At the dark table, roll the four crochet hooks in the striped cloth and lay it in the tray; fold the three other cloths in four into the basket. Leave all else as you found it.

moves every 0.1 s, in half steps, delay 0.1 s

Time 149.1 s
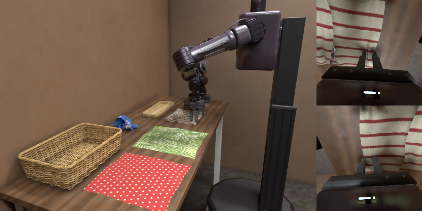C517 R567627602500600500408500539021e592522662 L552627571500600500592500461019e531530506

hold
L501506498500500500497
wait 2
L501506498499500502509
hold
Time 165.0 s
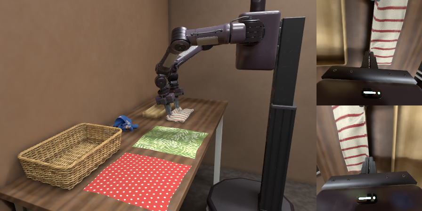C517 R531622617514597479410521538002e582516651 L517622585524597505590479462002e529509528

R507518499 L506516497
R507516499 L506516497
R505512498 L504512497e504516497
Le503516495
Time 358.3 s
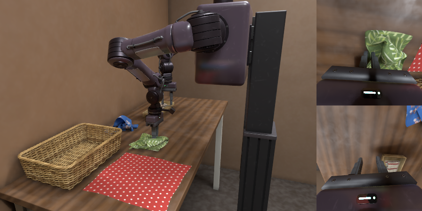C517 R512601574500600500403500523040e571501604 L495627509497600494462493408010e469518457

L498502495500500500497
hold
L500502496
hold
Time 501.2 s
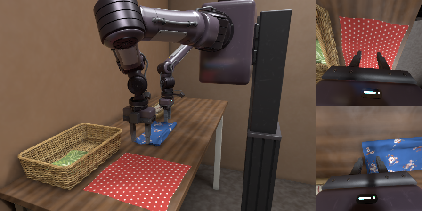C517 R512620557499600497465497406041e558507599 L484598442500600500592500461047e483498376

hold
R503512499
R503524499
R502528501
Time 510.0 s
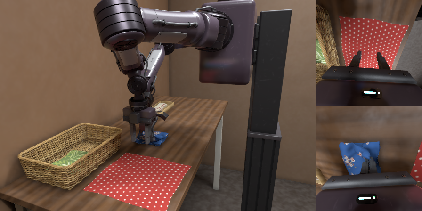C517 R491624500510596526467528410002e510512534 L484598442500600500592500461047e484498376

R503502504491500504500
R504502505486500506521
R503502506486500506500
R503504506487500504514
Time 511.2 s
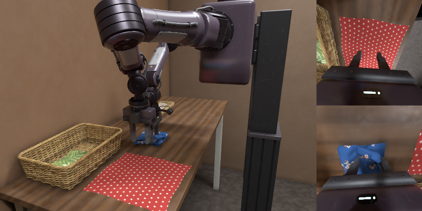C517 R495625503500600500466500406059e515511558 L484598442500600500592500461047e484498376

R504504479495500502500
R496502473
R492502471
R491502470
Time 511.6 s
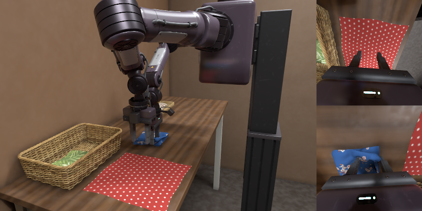C517 R494625498499600498466498406059e515512557 L484598442500600500592500461047e484498376

R491502470
R491502473499500502500
R491502473
R492500471
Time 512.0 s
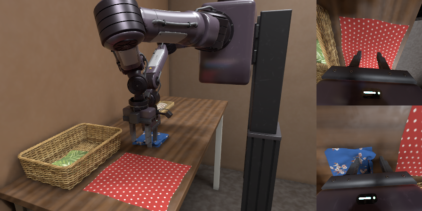C517 R492625492499600498466497406059e513514551 L484598442500600500592500461047e484498376

R492500471
R492500471
R491492478
R494480486497500501497
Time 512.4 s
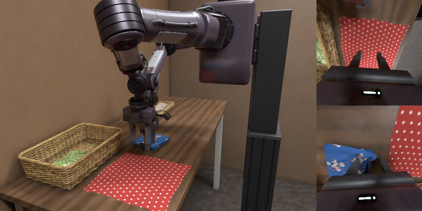C517 R490625485499600497466497406059e512515545 L484598442500600500592500461047e484498376

R498468499e497474505
R502460510500500500495
R502454517
R505454521500500500496
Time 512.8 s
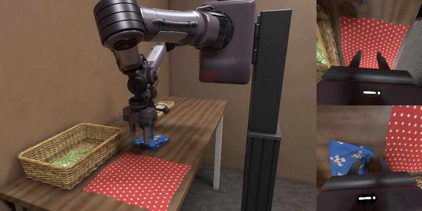C517 R489617485499600497466496406054e511510546 L484598442500600500592500461047e483498376

R503462520
R503474515
R503486506
hold
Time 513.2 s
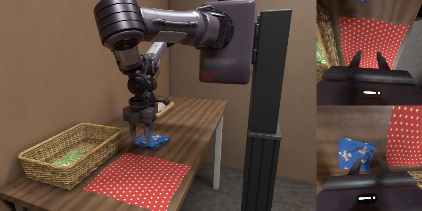C517 R489609489499600496466496406050e512505551 L484598442500600500592500461047e483498376

hold
hold
hold
R507500513500506500500 L504502505
R514498525500514500500 L506502510500502500500
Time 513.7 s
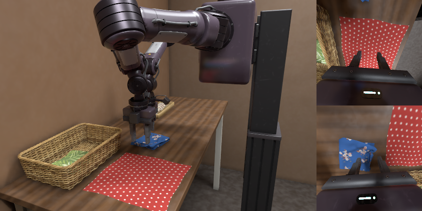C517 R489609489499600497465496406050e512504552 L484598442500600500592500461047e483498376

R523494543503522499500 L509504518500504500500
R529490558503528499497 L512506524500506500500
R533488567501532498500 L513508527500506500500
R536490570501536498500 L513508527500506500500
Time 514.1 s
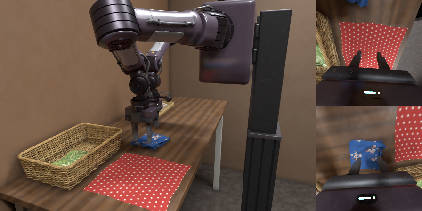C517 R494607499499600498449498414050e516504560 L485599446500600500591500458047e480498379

R536490569503536499500 L514508530500506500500
R536490569503536499500e537488555 L516508533500506500500
R536492566503536499500 L516510538501508503500
R537494562501536498496 L519514546501508503500
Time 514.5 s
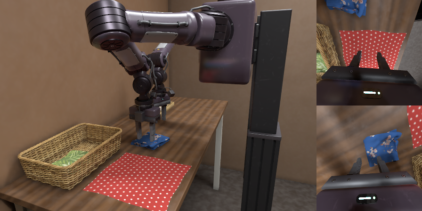C517 R502604515499600500427499432047e524502574 L488600453500600500589500454047e475499388

R538498561501536498500 L522516552502508501500
R538500561500536500500 L523516555502508501500e471506573
R539500559500536500500 L522516557502508501500
R538498558500536500500 L522516557501508503500
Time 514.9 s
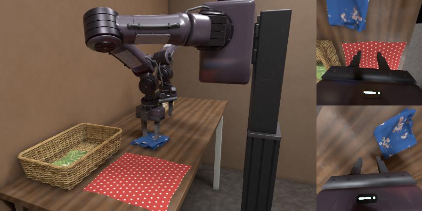C517 R510604528500600500411500455043e536501586 L493604465499600501585501448047e468501402

R538500556501536498500 L524516558501508503500
R538500558501536498497e565492536 L522516557502508501500
R537500555500536500500 L522518554502508501500
R535498550502536501495 L521518551502508501500
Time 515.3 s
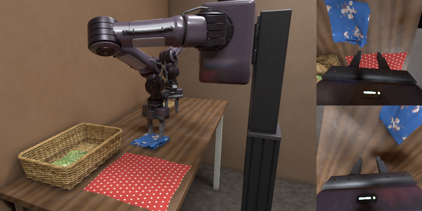C517 R518603541500600500402500482043e550501596 L497607478498600501582502443047e465504419

R532500543502536501500 L519516546501508503500e501514559
R526500536500536500497 L517518541501506503500e503508556
R521502529500536500500 L514520534502506501500
R519502524501534498500 L511520531502506501500
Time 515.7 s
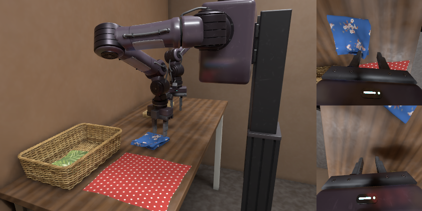C517 R525603551499600500401499513035e567501602 L502611489497600502578504438047e465508434

R518502521501534498500 L512518529502506501500
R517500520500532500500 L510516528502506501500
R513500514500524500500 L508512520
R509502509500514500497 L507508513502502501500
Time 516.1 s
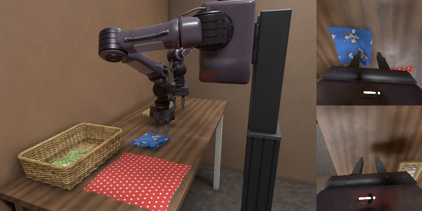C517 R528603555500600500406500534035e573501603 L503615494496600503576505435047e467511440

R504502502500508500500
L500504500
R501500498
hold
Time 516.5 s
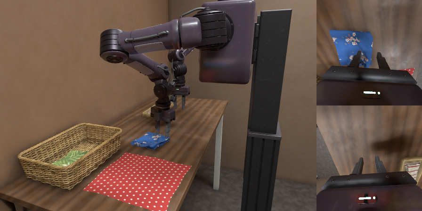C517 R529603556500600500408500539033e575502603 L504615496496600503576505435047e467512441

hold
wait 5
L498514499
L496530500
R500502496 L495542502
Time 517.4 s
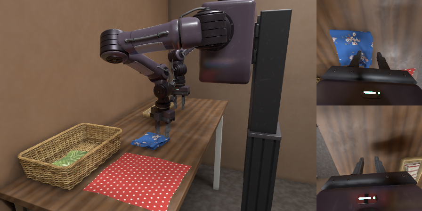C517 R529603556500600500408500539032e575502603 L504616496496600503576505435047e467512441

L495548502
L496540500
L498526499
L501516498
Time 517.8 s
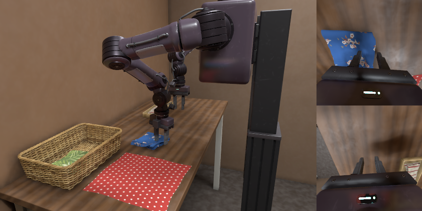C517 R529603556500600500408500539032e575502603 L502625496496600503576505435047e468518442

L503510499
L503506499
hold
hold
L500506500500500500495
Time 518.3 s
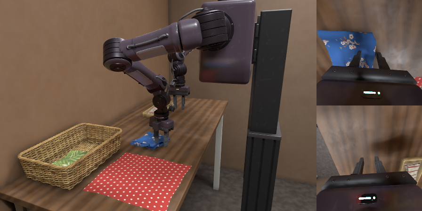C517 R529603556500600500408500539032e575502603 L502627496496600503576505435046e469519442

hold
L499504502
L496504503
L495504504
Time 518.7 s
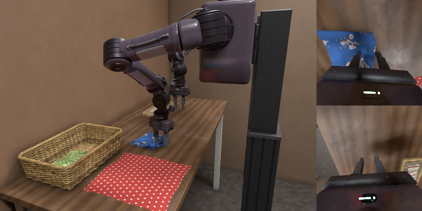C517 R529603556500600500408500539032e575502603 L502627496497600503575504434044e469519443

L494504503502500501495
L493504505
L494504503499498502495
L493504505
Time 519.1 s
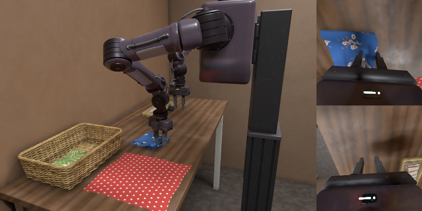C517 R529603556500600500408500539032e575502603 L501627497496600503576505435032e469519442

L495504502500500500495
L495504502e498492504
L495504502500500500495e498494504
L496504503
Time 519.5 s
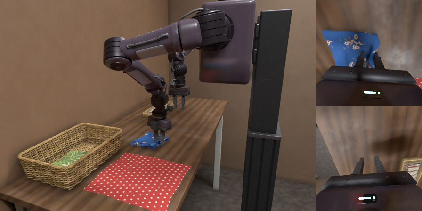C517 R529603556500600500408500539032e575502603 L499627499496600503576505435022e469518444

L496504503500500500495
L495504502
L496504500500500500495
L495504502
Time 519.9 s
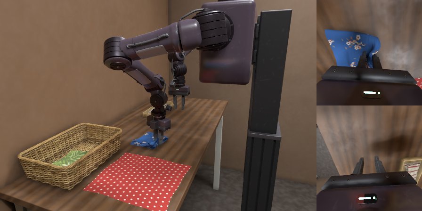C517 R529603556500600500408500539032e575502603 L499627499496600503576505435013e469518444

L497504501500500500496
hold
L501504498500500500497
hold
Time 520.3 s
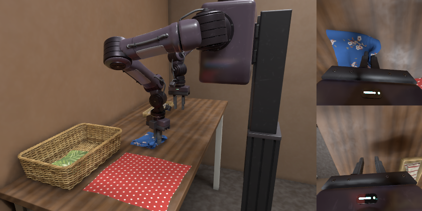C517 R529603556500600500408500539032e575502603 L498627500496600503575505435003e469518444

L501504498500500500497
hold
hold
L498500499500500500504
L498492499
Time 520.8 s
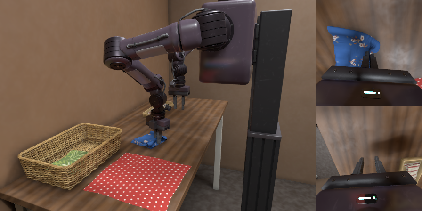C517 R529603556500600500408500539032e575502603 L498627500496600503575505435002e469518444

L498480499
L499470502
R503500499 L499472502
L500480500
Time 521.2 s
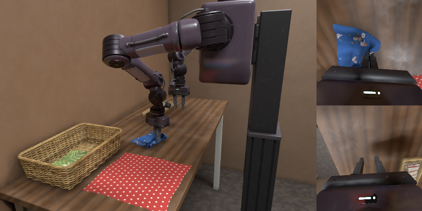C517 R529603556500600500408500539032e575502603 L498623500496600503575505435002e468515443

L498488499
hold
hold
hold
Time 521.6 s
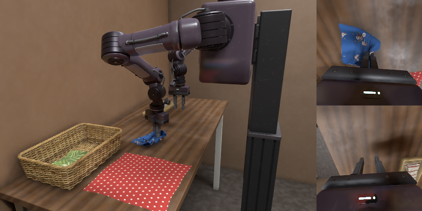C517 R529603556500600500408500539032e575502603 L497620500496600503575505435002e468514443

L500494500
L498486504
L495476506498500499500
L492468507497500496500
L490466506e497472501
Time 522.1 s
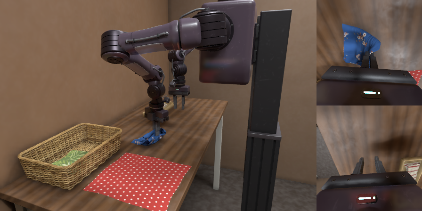C517 R529603556500600500408500539032e575502603 L496617501497600503575504434002e467512443

L490466506498500499500
L492466507496500498500
L492468507497500496500
L492474507
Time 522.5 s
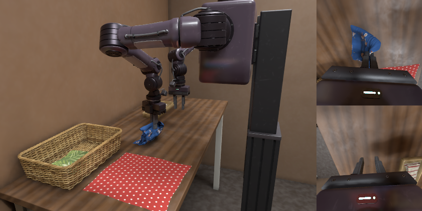C517 R529603556500600500408500539032e575502603 L494609503499600501575501434002e467506443

L495482502498500499500
L497490501
hold
hold
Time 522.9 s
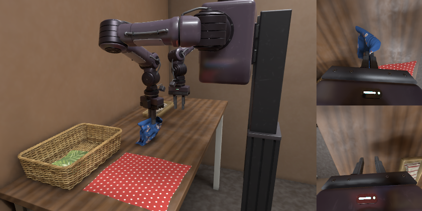C517 R529603556500600500408500539032e575502603 L493604504500600500575500434002e467504443

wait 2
L501496498
L501486498
L499474497500504500500
L496462498500506500500
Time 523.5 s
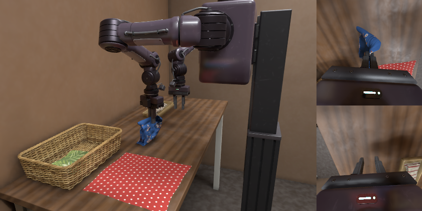C517 R529603556500600500408500539032e575502603 L493602504500600500575500434002e467503443

L494450499500506500500e498460490
L495446497500508500500e503440495
L493444496500510500500e505440494
L491442495500512500500e507440490
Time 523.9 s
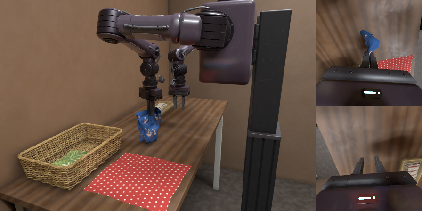C517 R529603556500600500408500539032e575502603 L491592504500600500572500430002e467494441

L488444494500514500500e511436488
L484446492500518500500
L480448490500522500500
L477448488500524500500
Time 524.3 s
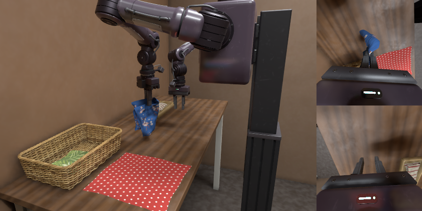C517 R529603556500600500408500539032e575502603 L488579503500600500564500423002e469481438

L475452487498526499500
L472456488498526499500
L467462485500524500500e514460478
L463470485500524500500e518454478
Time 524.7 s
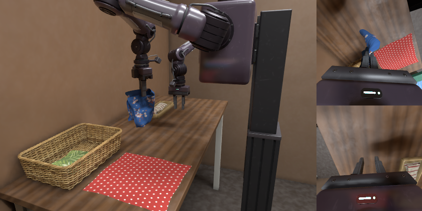C517 R529603556500600500408500539032e575502603 L482568501500600499547499412002e470475433

R501502498 L456478484500526500500e515468481
L452486484500526500500e507484481
L448492482500526500500e503490481
L448494482502526501500
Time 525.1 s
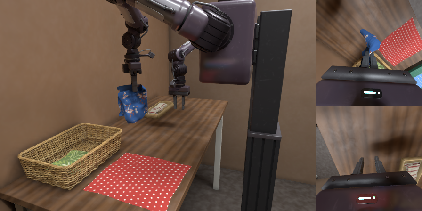C517 R529603556500600500408500539032e575502603 L473562498500600500529500404002e473468428

L450492483502526501500
L448492482499524502500
L448494482499524502500
L447498484500526500500
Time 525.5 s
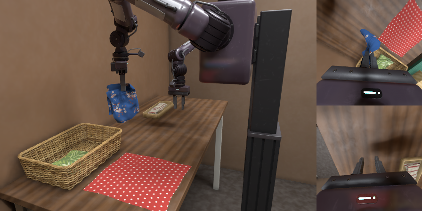C517 R529603556500600500408500539032e575502603 L461561494500600500510500401002e474466425

L446502483500526500500
L446502483500526500500
L446504483499524502500
L446504483501524503500
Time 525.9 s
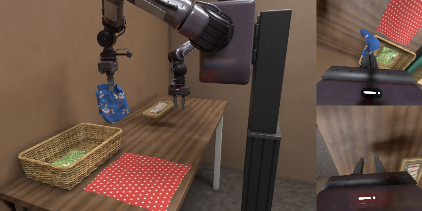C517 R529603556500600500408500539032e575502603 L448560491501600500490500400002e474466425

L446506483502526501500
L444504482500524500500e493514510
L451504486500522500500e488522510
L459504488500518500500e493516510
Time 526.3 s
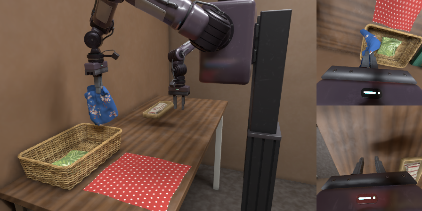C517 R529603556500600500408500539032e575502603 L436561488500600500472500404002e473468426

L472504490499514502500
L483502493499508502500
L493500496500504500500
hold
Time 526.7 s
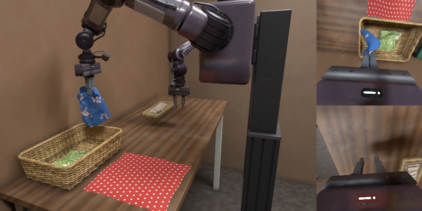C517 R529603556500600500408500539032e575502603 L428562486500600500462500408002e472470428

hold
hold
hold
hold
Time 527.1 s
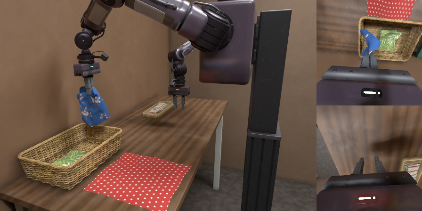C517 R529603556500600500408500539032e575502603 L428562486500600500461500408002e472470428

hold
hold
hold
hold
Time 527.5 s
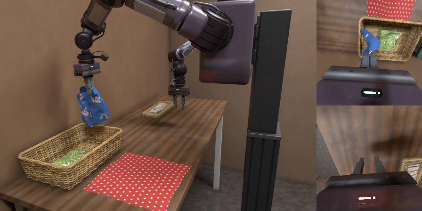C517 R529603556500600500408500539032e575502603 L428562486500600500461500408002e472470428

L502510501
L499522502
L497540505e486534506
L494554508e482544509
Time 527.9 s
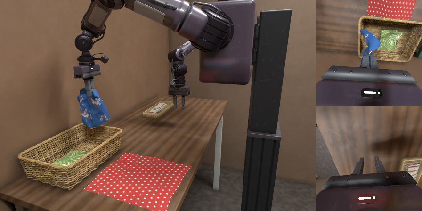C517 R529603556500600500408500539032e575502603 L428565486500600500461500408002e472471429

L494562508
L495562509502500501500
L497560505504500500500e487546504
L499556502e488550498
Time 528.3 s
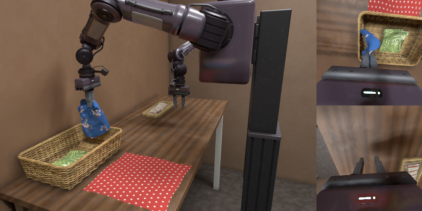C517 R529603556500600500408500539032e575502603 L426578488500600500461500408002e468480432

L499554497505500498500e490542497
L498550495507500499500
L498544487508500497500
L496538482506500497500
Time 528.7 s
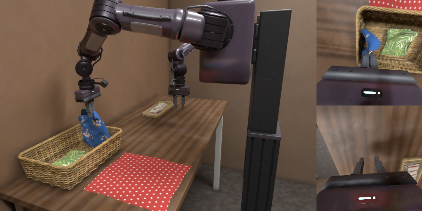C517 R529603556500600500408500539032e575502603 L426590488502600505462505408002e466489430

L491530473505500498500
L490528468507500499500
L488526467508502497500
L490526468506500497500
